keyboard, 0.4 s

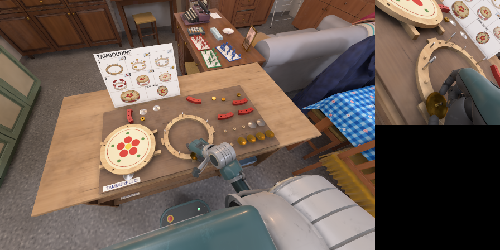R 36 653 240, 0 100 0, -65 0 76, 24, tips 17 20 107, 16 73 108, 6 44 67, -10 41 60, -22 40 54. Base. Camera 681, 0 84 54, 100 0 0

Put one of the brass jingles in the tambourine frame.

> thumb 0 -5 1 index 0 5 1
